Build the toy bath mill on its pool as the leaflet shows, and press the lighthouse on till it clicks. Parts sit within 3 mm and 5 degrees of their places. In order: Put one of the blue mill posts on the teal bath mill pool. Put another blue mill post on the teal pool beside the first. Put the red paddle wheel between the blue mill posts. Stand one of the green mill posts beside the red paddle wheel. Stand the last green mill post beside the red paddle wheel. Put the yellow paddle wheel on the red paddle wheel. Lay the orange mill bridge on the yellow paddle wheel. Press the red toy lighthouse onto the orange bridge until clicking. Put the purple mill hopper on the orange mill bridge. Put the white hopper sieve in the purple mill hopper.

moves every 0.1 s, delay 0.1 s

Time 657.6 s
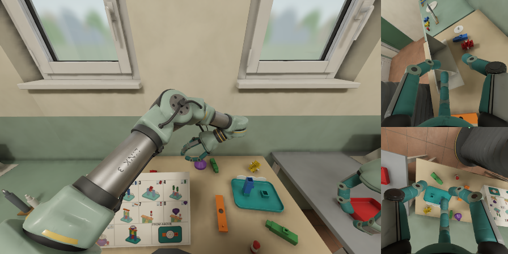C530 R585576289500600500402500522039t500453647i515509647m485509647e635545250 L486594354418556492491501600038t500547646i515492647m485491646e478532323 E513530

hold
hold
hold
hold
L492499500498502498500
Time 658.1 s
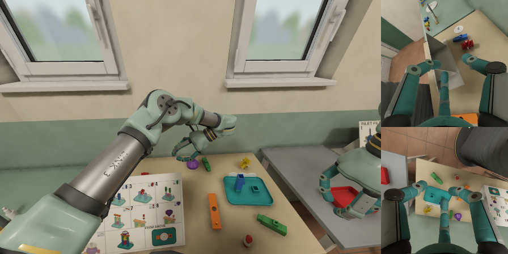C530 R583576292500600500402500520039t500453647i515509647m485509647e634545253 L482594353418556490489501599038t500547646i515492647m485491646e476532323 E512530

L483499501495505495500
L468498504490509491500
L457499506486513488500
L447504508482517485500
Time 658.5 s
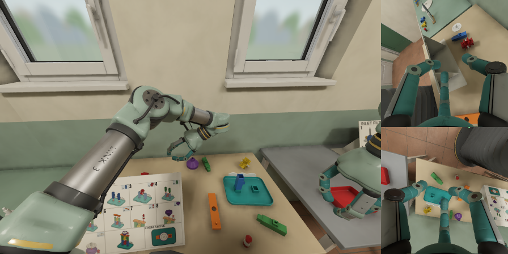C530 R583576292500600500402500520039t500453647i515509647m485509647e634545254 L473594355423563492499512599038t500547646i515492647m485491646e462529326 E512530

L443510509480520483500
L444519509480522482500
L447527509481524482500e426519502
L450535508483525482500
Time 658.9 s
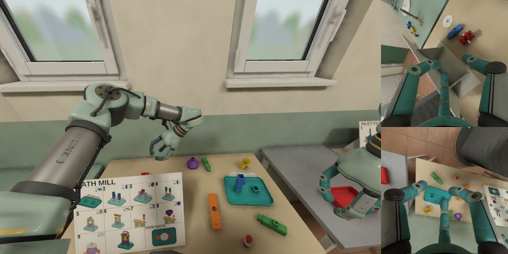C530 R583576292500600500402500520039t500453647i515509647m485509647e634545253 L456599358434575493526531591038t500547646i515492647m485491646e441529328 E512530

L450538508484526482500
L450540507485526482500
L451540507486527482500
L451540507488528483500
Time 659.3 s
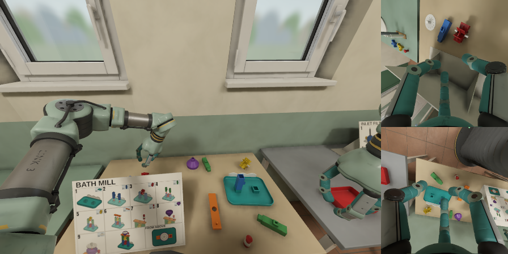C530 R583576292500600500402500520039t500453647i515509647m485509647e635545253 L438614362451587495561538569038t500547646i515492647m485491646e415539326 E512530

L451540508490529483500
L451540508491529483500
L451540507492530483500
L451540507494531484500
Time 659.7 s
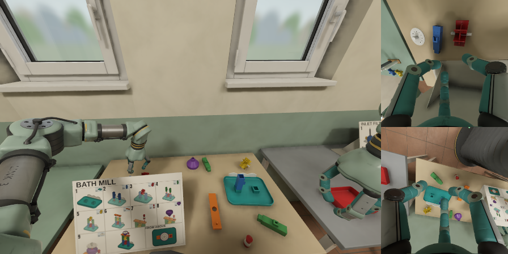C530 R583576292500600500402500520039t500453647i515509647m485509647e635545253 L421630365471596497589528537038t500547646i515492647m485491646e395549318 E512530

L452540507496531484500
L455540508498529485500
L458539507499527486500
L467536505499522489500
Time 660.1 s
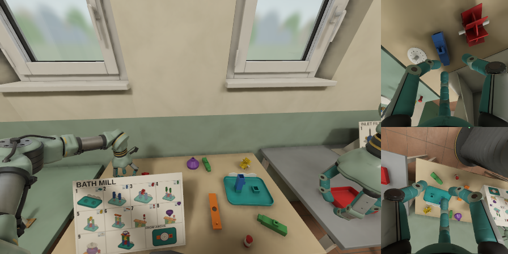C530 R583576292500600500402500520039t500453647i515509647m485509647e635545253 L405645368490599500599510499038t500547646i515492647m485491646e383559309 E512530

L476532503499516492500
L488523502500509495500
L495515500
L500507499
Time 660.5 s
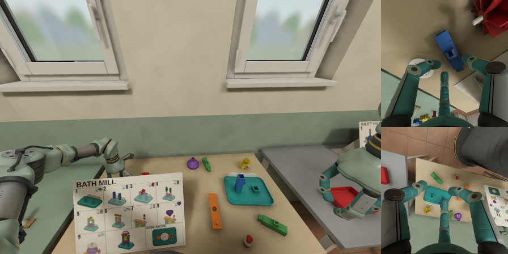C530 R583576292500600500402500520039t500453647i515509647m485509647e635545253 L397657370500600500598500481038t500547646i515492647m485491646e382567307 E512530

L501502498500501500500
hold
L500498499
hold
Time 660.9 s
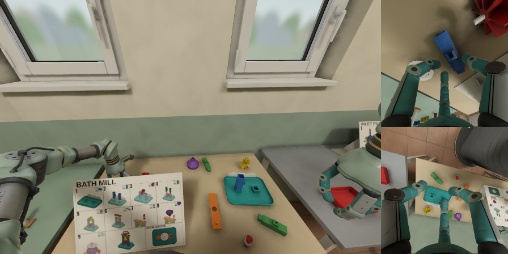C530 R583576292500600500402500520039t500453647i515509647m485509647e635545253 L397658370500600499598500480038t500547646i515492647m485491646e382568308 E512530

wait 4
L502498498
hold
hold
hold
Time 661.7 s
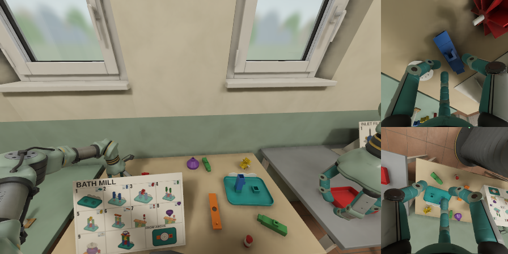C530 R583576292500600500402500520039t500453647i515509647m485509647e635545253 L397658370500600500598500480038t500547646i515492647m485491646e382568308 E512530

L501500499
L502503499
L503507499501500500500
L503511499
L503514499
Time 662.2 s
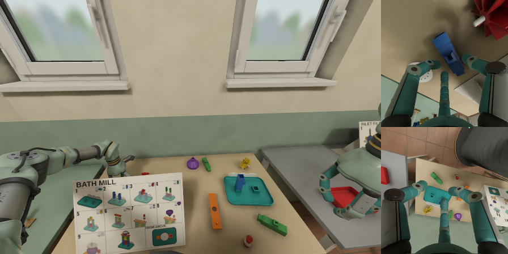C530 R583576292500600500402500520039t500453647i515509647m485509647e635545253 L398661370500600500598500480038t500547646i515492647m485491646e383569308 E512530

L503515499500501500500
L502513499
L501511499
L500507499
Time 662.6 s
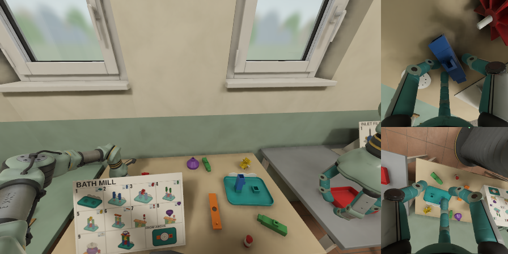C530 R583576292500600500402500520039t500453647i515509647m485509647e635545253 L398666370500600500598500479038t500547646i515492647m485491646e384573309 E512530

L500505499
hold
hold
hold
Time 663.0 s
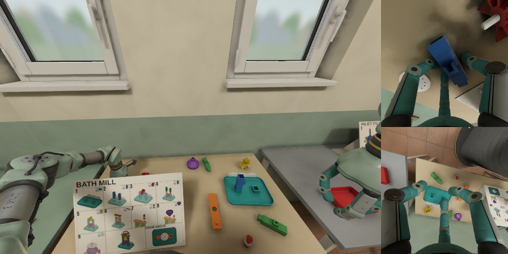C530 R583576292500600500402500520039t500453647i515509647m485509647e635545253 L398668370500600500598500479038t500547646i515492647m485491646e385574309 E512530

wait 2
Lt500495500i496502500m504502500
hold
Li496502500m504502500
Lt500495500i495502500m504502500
Li496502500m504502500
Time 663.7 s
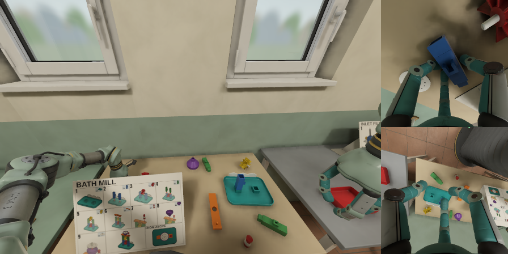C530 R583576292500600500402500520039t500453647i515509647m485509647e635545253 L398668370500600500598500479030t500542646i511493647m488493647e385574310 E512530

Lt500496500i496503500m504503500
L500494498t500496501i495503500m505503500
L500489498t500501501i495503500m505503500
L501480498t500499500i498502499m502501499
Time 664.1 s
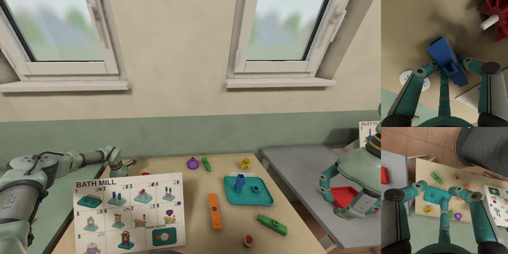C530 R583576292500600500402500520039t500453647i515509647m485509647e635545253 L398666370500600500598500479022t500539647i507495648m493496648e384573309 E512530

L502473498501501499500t500491497i490507492m510506492
L505463497501503498500t500482494i481511484m519511485
L509456496502505497500t500477492i476514479m524514480
L515448494503509495500i477514481m523513482
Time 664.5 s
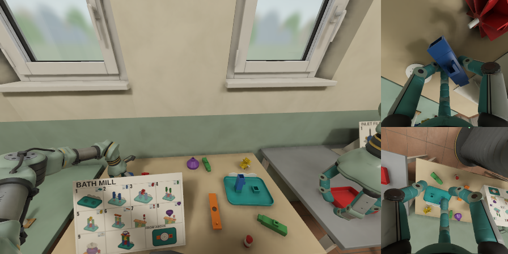C530 R583576292500600500402500520039t500453647i515509647m485509647e635545253 L399657370502600501597499477018t500538646i506497646m495497645e382568307 E512530

L519445492504512493500
L521442492505513491500
L523441492505514490500
L523440492505514490500
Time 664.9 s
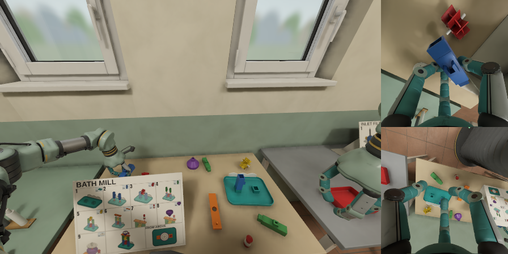C530 R583576292500600500402500520039t500453647i515509647m485509647e635545253 L406637368511599506592492463017t500537646i505497645m495497645e375560301 E512530

L524440491505515491500
L524440491505515491500
L524441491505515491500
L523441492505515491500
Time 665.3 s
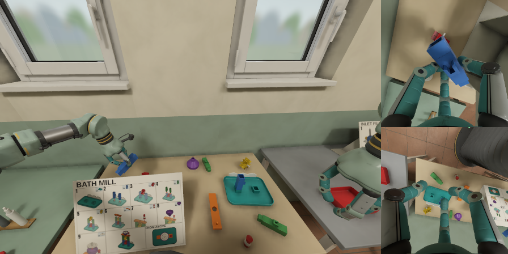C530 R583576292500600500402500520039t500453647i515509647m485509647e635545253 L417613365526596510581484443017t500537646i505497645m495497645e371552295 E512530

L524441492505514491500
L526444491505514491500e503483501
L530450490506514491500
L536460488508514491500
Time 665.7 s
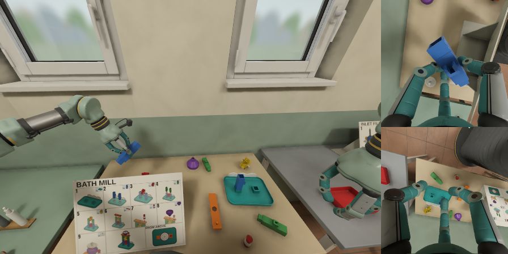C530 R583576292500600500402500520039t500453647i515509647m485509647e635545253 L425594362537592510569481430017t500537646i505497645m495497645e370548294 E512530

L543472485509513491500
L550484483510513492500
L556493481510512492500
L559497481511512492500
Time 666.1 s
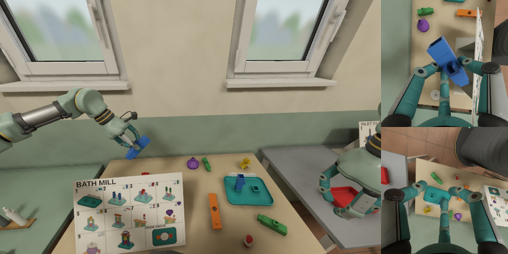C530 R583576292500600500402500520039t500453647i515509647m485509647e635545254 L441585357548587514554483417017t500537646i505497645m495497645e371546294 E512530

L561499480510512491500e509502512
L561499480511513491500
L560499480511513491500t500479494
L560499480510512492500
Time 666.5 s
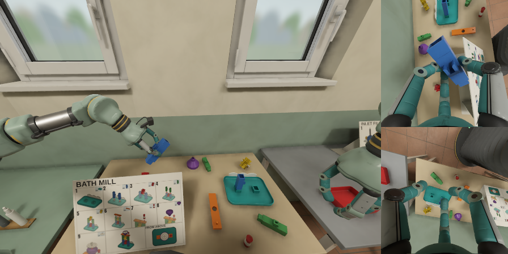C530 R583576292500600500402500520039t500453647i515509647m485509647e635545254 L464584351559579517539491408017t500537646i505497645m495497645e373547298 E512530

L560499481509510493500
L561499481507508494500
L560499481506506495500
R499501501500499501500 L560499480503504497500e539493532
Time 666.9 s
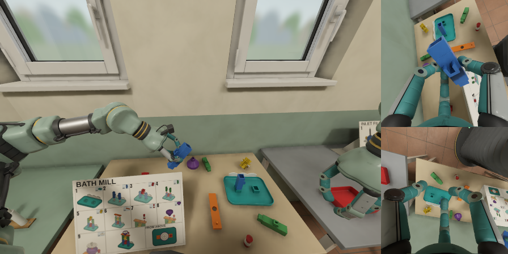C530 R583576292500600500402500520039t500453647i515509647m485509647e635545254 L487584344567572517527498404017t500537646i505497645m495497645e381548306 E512530

R498505504500498504500 L560499480e545490533
R495512512499496508500 L559503481e548490532
R492521520498493513500 L556509482
R487530529498489519500 L550520484
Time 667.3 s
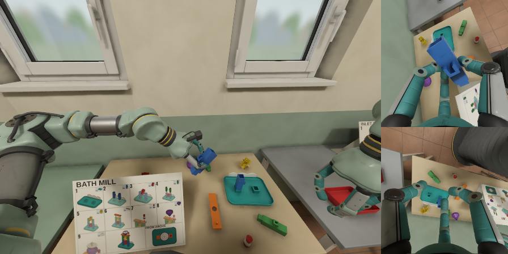C530 R582579295494600499402494516039t500453647i515509647m485509647e635547254 L509586338569571517524500403017t500537646i505497645m495497645e396545318 E512530

R484537536498487524500 L543529486
R482541540499486526500 L537540488
R481542541499486527500 L533547488501500499500
R481542541500487527500 L531552489
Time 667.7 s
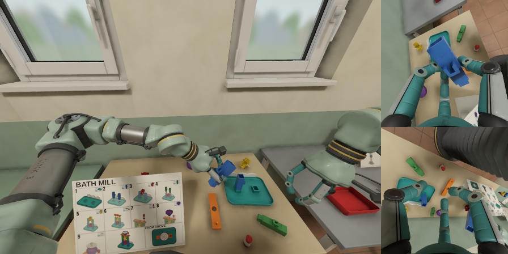C530 R575593308465593492406465501039t500453647i515509647m485509647e634561258 L525597333568571517524500403017t500537646i505497645m495497645e412549327 E512530

R481542540501488527500 L530553489
R480541534502490524500 L530553489
R479538527503492520500 L530552489
R479531517502494514500 L527548490
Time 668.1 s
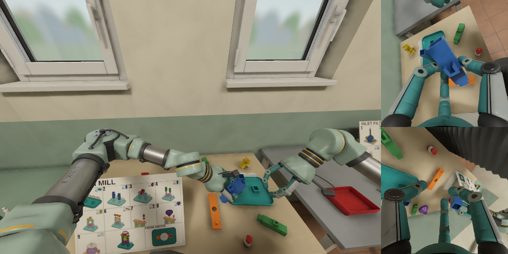C530 R568608322438577485424437488039t500453647i515509647m485509647e628575265 L537618329569571517524500403017t500537646i505497645m495497645e426564331 E512530

R481523508501496508500 L524542491
R485515501501498504500 L518531493
R489509499501500501500 L512521494
R493504498 L505510497
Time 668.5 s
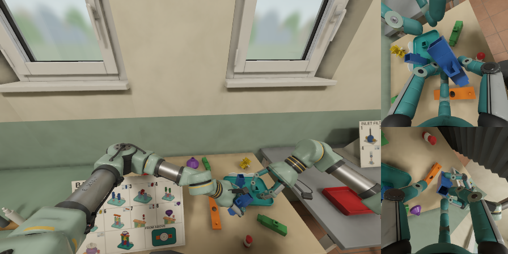C530 R561617325431570483432429483039t500453647i515509647m485509647e624584268 L546633326569570517524500403017t500537646i505497645m495497645e437580330 E512530

hold
L499499500
hold
hold
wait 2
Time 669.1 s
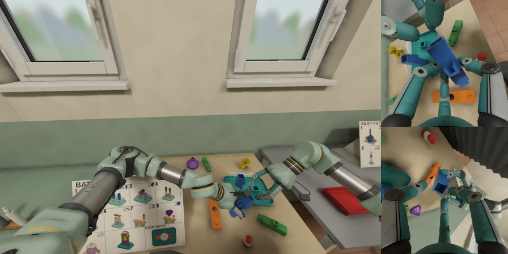C530 R560618325431571483431429483039t500453647i515509647m485509647e623585269 L547635326569570517524500403017t500537646i505497645m495497645e438581330 E512530

hold
hold
L498499499
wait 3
R497500499500499499500
R495501499
R491503498500498497500
R489505498501497497500
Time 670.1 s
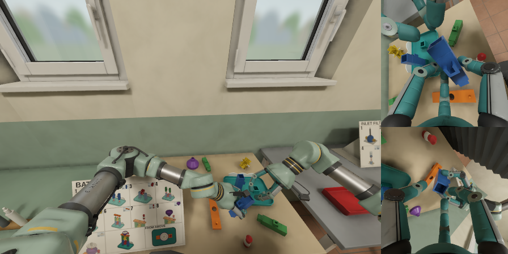C530 R560618325432571483431430483039t500453647i515509647m485509647e623585269 L546635326569570517524500403017t500537646i505497645m495497645e438581330 E512530

R487507498501496496500
R487508497501497497500
R488508497500498497500
R490507497
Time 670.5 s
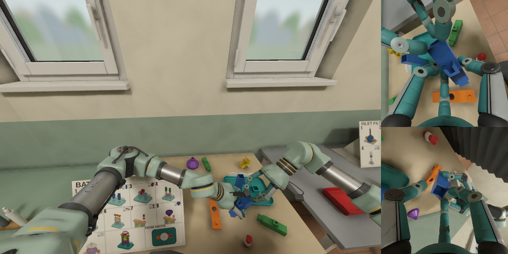C530 R556621325436574481429433479039t500453647i515509647m485509647e621586271 L546635326569570517524500403017t500537646i505497645m495497645e438581330 E512530

R493505498
R495503498
hold
hold
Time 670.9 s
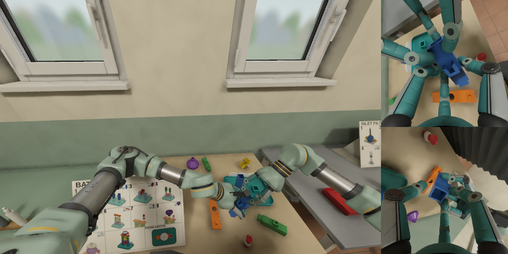C530 R554624324437575480428434479039t500453647i515509647m485509647e620587272 L546635326569570517524500403017t500537646i505497645m495497645e438581330 E512530

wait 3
Rt500505500i494497500m506497500
hold
Rt500505499i494497499m506497499
Rt500505500i494496499m506496499
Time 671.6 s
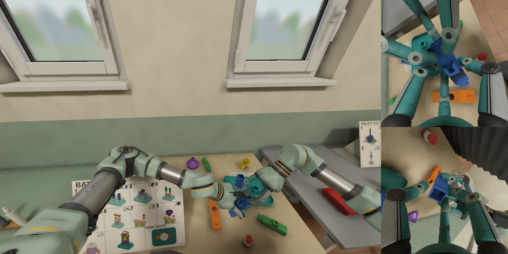C530 R553624324437575480428434479030t500457647i511507648m489507648e620587272 L546635326569570517524500403017t500537646i505497645m495497645e438581330 E512530

Rt500505500i494496499m506496499
Rt500505500i499499499
Rt500505500m505497499
Rt500508498i490494494m509494494
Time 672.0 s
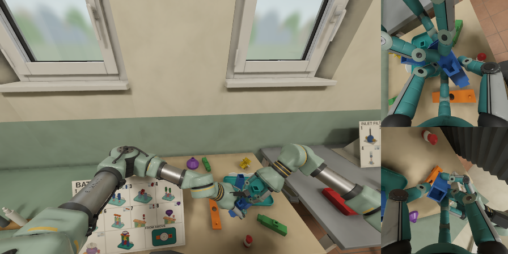C530 R553623324437575480428434479022t500461647i508505647m493505648e620587272 L546635326569571517524500403017t500537646i505497645m495497645e438581330 E512530

Rt500515496i480488487m518488487 Lt500479493
Rt500521492i474484480m524484479
Ri476485481
Rt500522492i476485481m524485480
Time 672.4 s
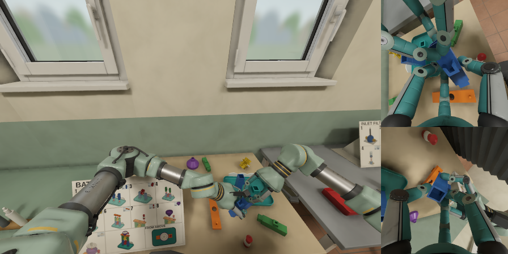C530 R553624324437575480428434479017t500463646i505504645m495504646e620587272 L547635326569570517524500403017t500537646i505497645m495497645e438581330 E512530

hold
Rt500521493
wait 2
Lt500515500i505497500m495497500
Lt500517500
Lt500518500i505497500
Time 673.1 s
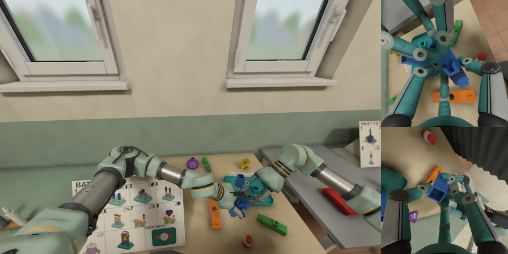C530 R553624324437575480428434479017t500464646i505504646m495504646e620587272 L547635326569570517524500403018t500539646i506497646m495497645e438581330 E512530

Li506496501m493496501
Lt500499500i507496501m493495501
Lt500494500i507496501m492495501
Li506497501m494496501
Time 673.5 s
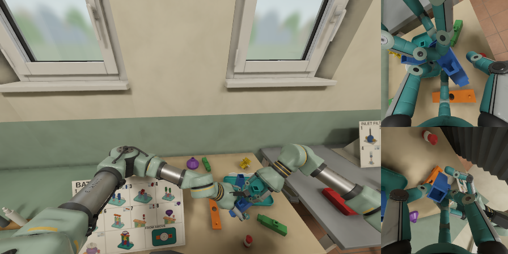C530 R554624324437575480428434479017t500464646i505504645m494504646e620587272 L546635326569570517524500403040t500555646i513493646m488493645e438581330 E512530

hold
hold
L495495498
L491491497
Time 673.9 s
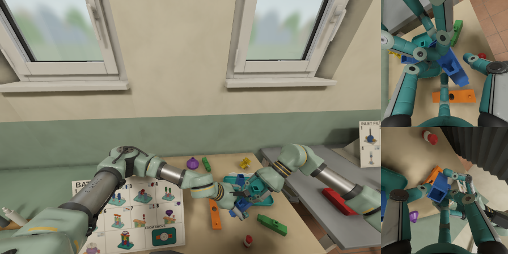C530 R554624324437575480428434479017t500464646i505504645m494504646e620587272 L546635326569570517524500403045t500549646i518490647m482489646e438581330 E512530

L485485496
L480480495
R501499502500500498500 L471473496500500501500e475474502
R504499507501501495500 L464469498499500502500
